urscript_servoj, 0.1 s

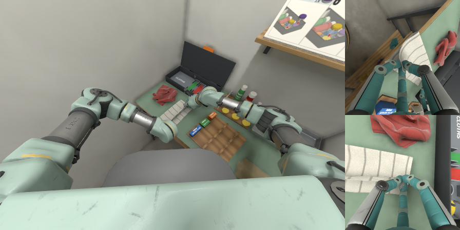R joints 52 34 -74 84 66 -54 133, 608 -129 845, 45 35 -82, 42 -89 -16, 0, tips 0 -5 148, 6 3 148, -9 7 148. L joints 71 10 -119 110 61 -102 7, 445 17 843, 54 5 -84, 66 60 46, 0, tips 0 6 148, 7 -6 148, -7 -5 148. Torso joints 469. Base. Head -3 56. Camera 97 -6 1492, 55 -3 -83, -5 -100 0
servoj([0.9033, 0.5893, -1.2834, 1.4602, 1.1567, -0.9429, 2.3210]) # right
rq_move(255) # right
set_thumb([0.000, -0.005, 0.148]) # right
set_index([0.006, 0.003, 0.148]) # right
set_middle([-0.009, 0.007, 0.148]) # right
servoj([1.2338, 0.1711, -2.0782, 1.9149, 1.0712, -1.7879, 0.1302]) # left
rq_move(254) # left
set_thumb([0.000, 0.006, 0.148]) # left
set_index([0.007, -0.006, 0.148]) # left
set_middle([-0.007, -0.005, 0.148]) # left
set_torso([0.469])
set_base([0.000, 0.000, 0.0000])
set_head([-0.0534, 0.9790])

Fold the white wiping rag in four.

servoj([0.9627, 0.5443, -1.2959, 1.4218, 1.1901, -0.9809, 2.3396]) # right
rq_move(174) # right
set_thumb([0.000, 0.026, 0.126]) # right
set_index([-0.029, -0.017, 0.115]) # right
set_middle([0.027, -0.016, 0.116]) # right
servoj([1.2627, 0.1972, -2.0694, 1.9345, 1.0865, -1.7753, 0.1083]) # left
rq_move(178) # left
set_thumb([0.000, -0.024, 0.126]) # left
set_index([-0.027, 0.016, 0.115]) # left
set_middle([0.028, 0.016, 0.115]) # left
set_base([0.000, 0.000, 0.0003])
